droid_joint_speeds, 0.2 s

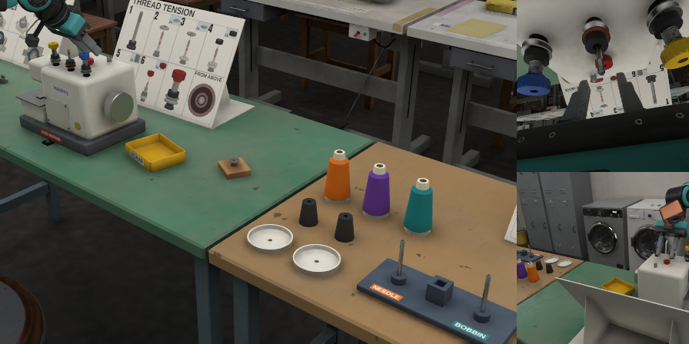R joints 32 -23 117 12 48 -20, 506 -233 233, 60 -18 -78, 29 96 0, 40. Camera -930 -1293 819, 81 34 -47, 39 -92 0

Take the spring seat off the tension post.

[0.07, -0.29, 0.18, 0.03, 0.13, -0.06, 0.64]
